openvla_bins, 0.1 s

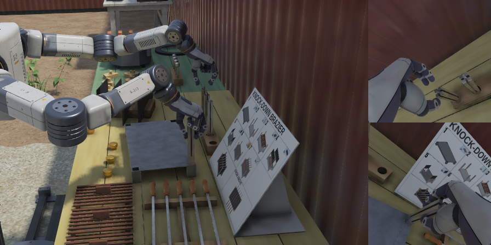R 22 38 1392, 4 92 39, 99 -7 8, 15, tips 16 32 124, 23 61 126, 7 62 125, -10 43 56, -22 42 51. L 78 -160 1717, 1 92 40, -99 7 -15, 36, tips 15 -21 125, 24 -72 126, 6 -72 125, -10 -40 66, -21 -39 59. Base. Camera 732, -2 -92 -39

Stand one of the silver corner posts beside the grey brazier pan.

128 130 129 128 128 128 1 128 128 128 128 128 128 128 128 128 128 128 128 128 128 128 128 128 128 128 128 128 96 128 128 128 128 128 128 128 128 128 128 128 128 128 128 128 128 128 128
